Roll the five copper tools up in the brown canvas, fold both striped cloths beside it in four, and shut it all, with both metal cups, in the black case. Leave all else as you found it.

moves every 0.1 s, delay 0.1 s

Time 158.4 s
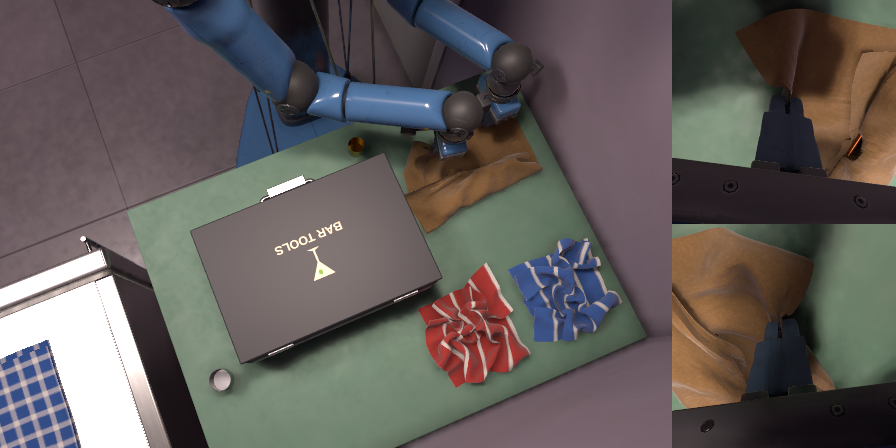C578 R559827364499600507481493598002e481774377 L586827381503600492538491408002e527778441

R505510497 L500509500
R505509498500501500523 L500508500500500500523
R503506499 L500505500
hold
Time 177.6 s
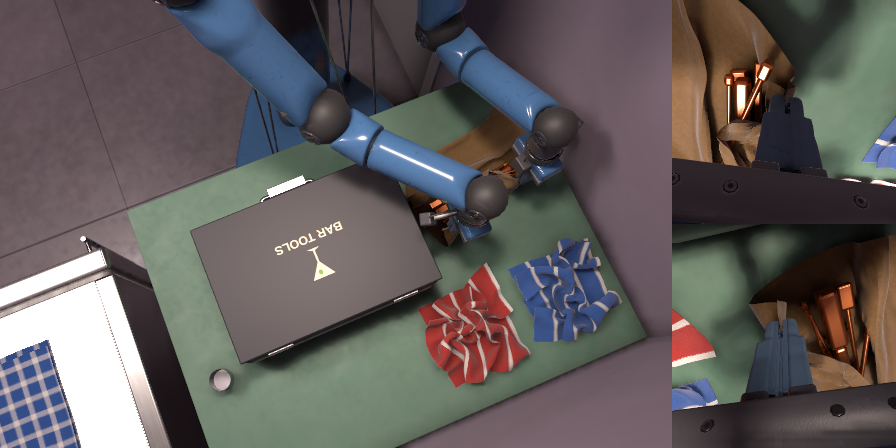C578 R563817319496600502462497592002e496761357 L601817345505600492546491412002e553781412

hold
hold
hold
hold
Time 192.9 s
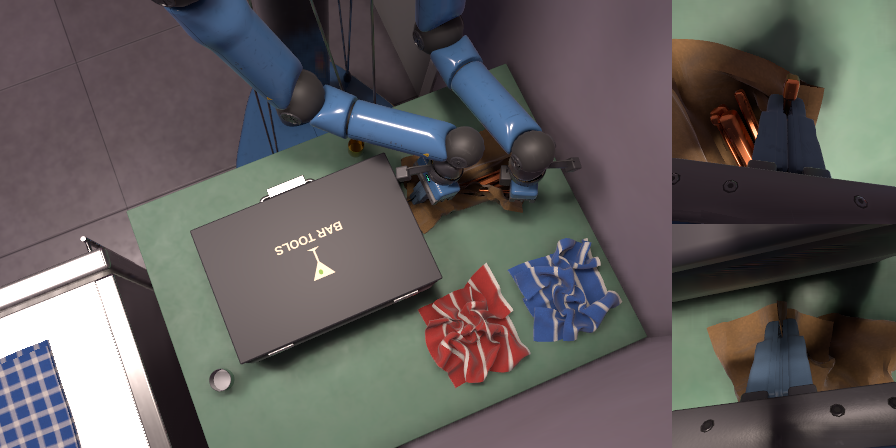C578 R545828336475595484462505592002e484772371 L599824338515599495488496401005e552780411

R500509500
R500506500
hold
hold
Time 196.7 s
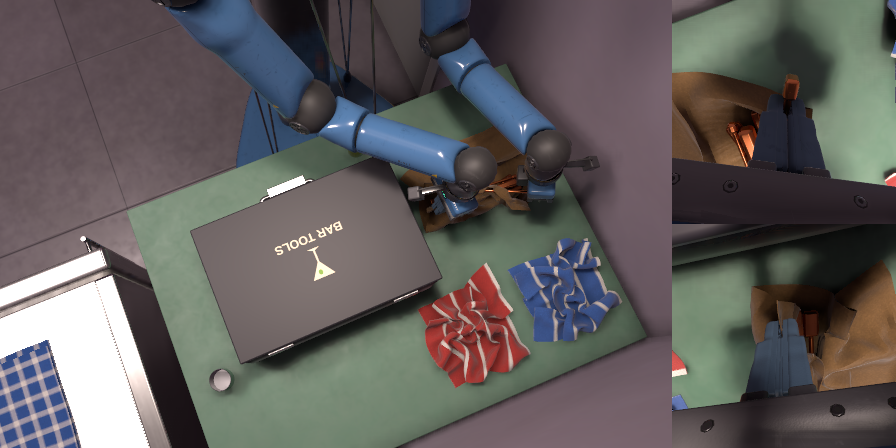C578 R557817327491599496462500592002e490767363 L608820337520598494488496401005e555780408

R511497488502500497500
R511502488
R511509489500500499500
R511512488
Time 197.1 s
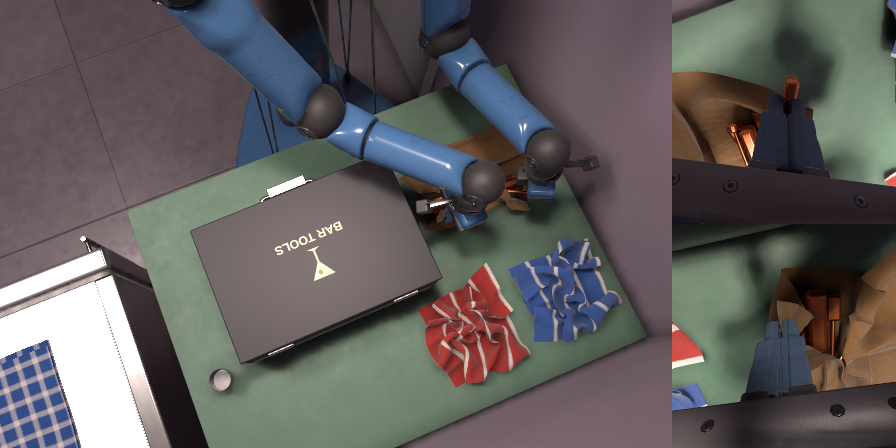C578 R562818322493600498462500592002e494763360 L608820337520598494488496401005e555780408

R511512488
R511512488
R511512488
R511512488
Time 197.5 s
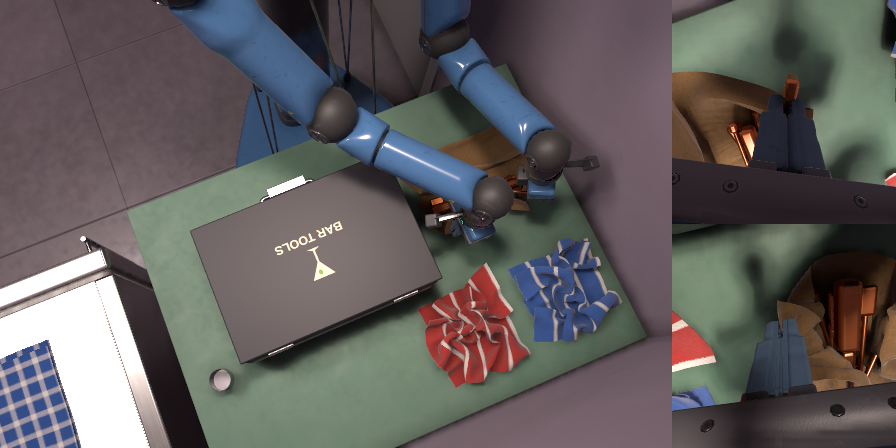C578 R567824317493600498462500592002e500756355 L608820337520598494488496401005e555780408

R510511489500500500510
R506506493500500500507
R502501498
hold
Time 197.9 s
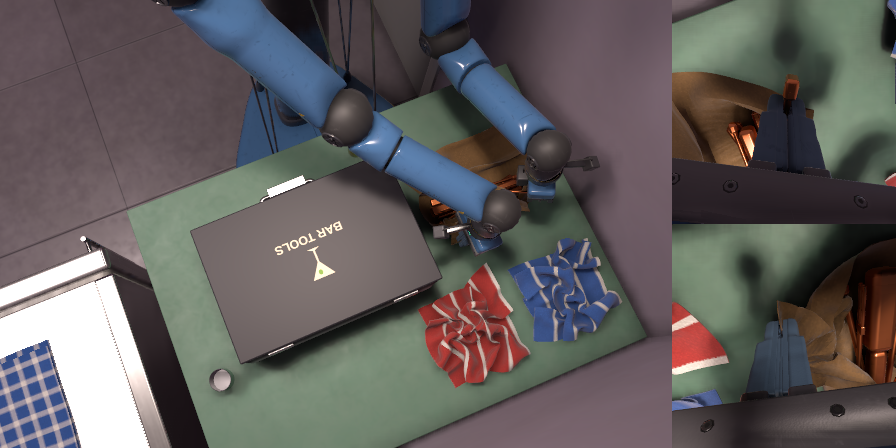C578 R570827313493600498462499592007e505751352 L608820337520598494488496401005e555780408

hold
hold
hold
hold
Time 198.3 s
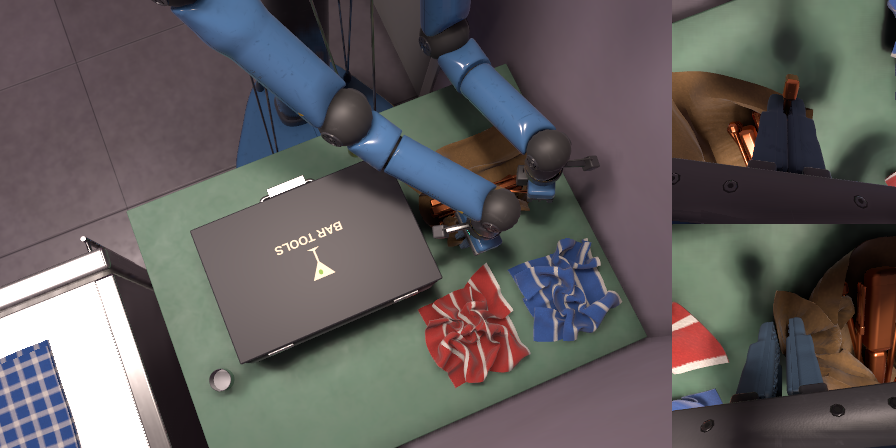C578 R569827314493600498462500592008e505751352 L608820337520598494488496401005e555780408

R500500500500500500507
hold
hold
hold
R500498500500500500505
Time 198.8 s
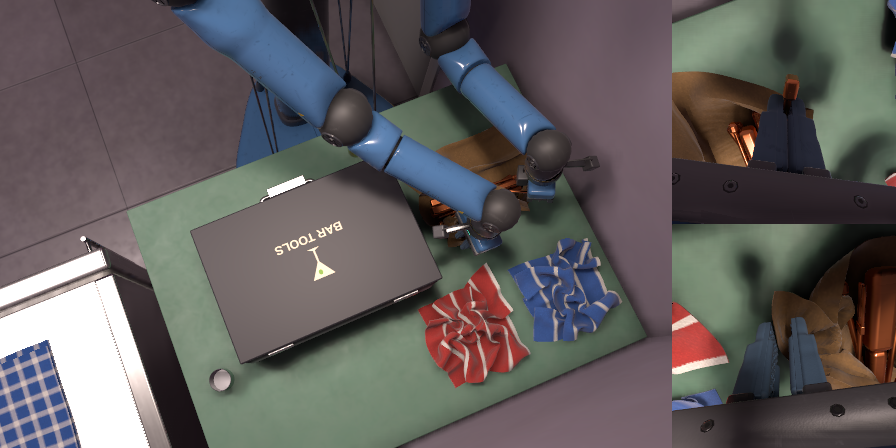C578 R569827314493600498462500592015e505751352 L608820337520598494488496401005e555780408

R497489501
R494479503500500500505
R492475504
R491476505
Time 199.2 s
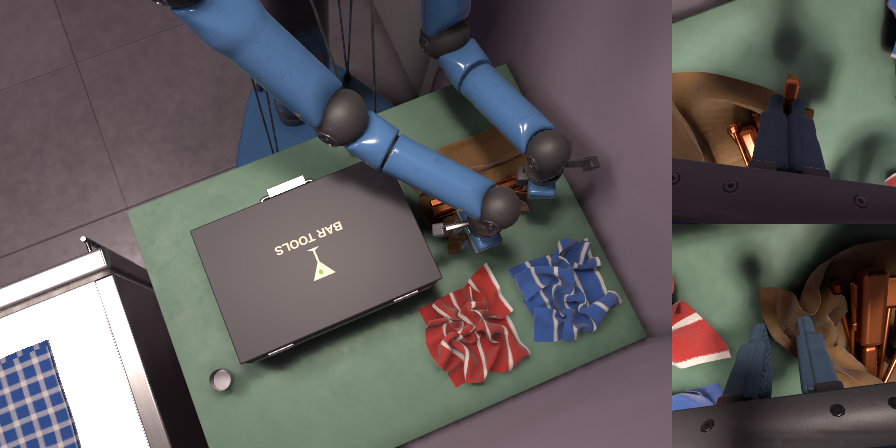C578 R568821314494600497462500592025e501755354 L608820337520598494488496401005e555780408

R489485512499500501500
R488494520498500502504
R487499524498500503500
R486499524
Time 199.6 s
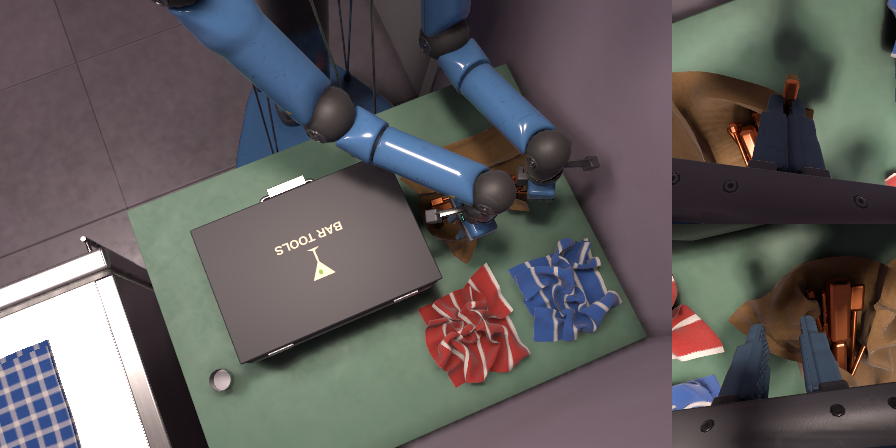C578 R563815321492600495462501592029e496762360 L608820337520598494488496401005e555780408

R486499524499500502500
R487499524498500503504
R487499523498500503500
R486499523498500502500
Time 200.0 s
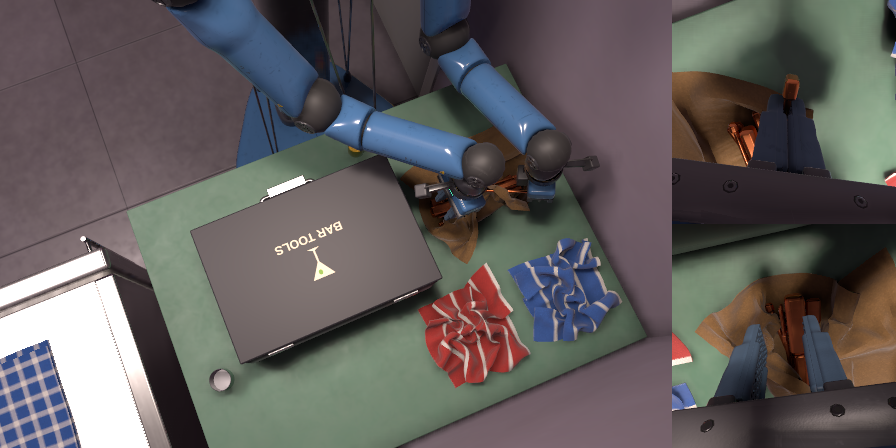C578 R557815331489599493462502592033e490768366 L608820337520598494488496401005e555780408

R486499524499500502500
R487499522499501503500
R492499514499500502500
R498500504500500501503
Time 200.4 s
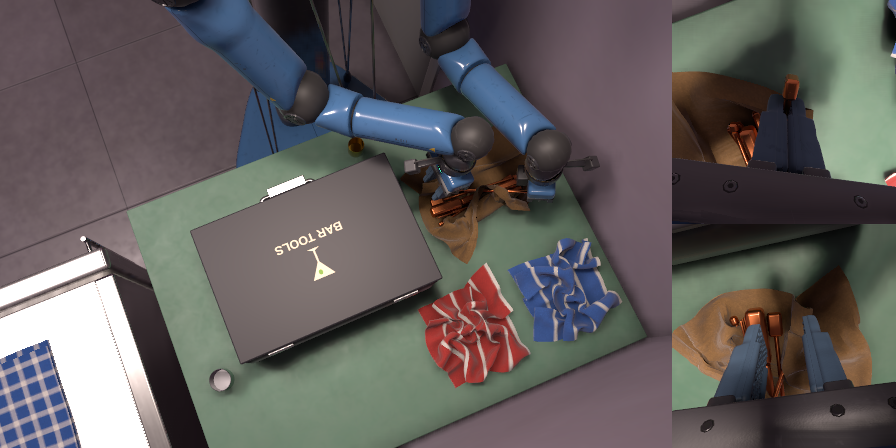C578 R551814341485598490462504592033e485771371 L608820337520598494488496401005e555780408

R501500500500500500500
hold
hold
hold
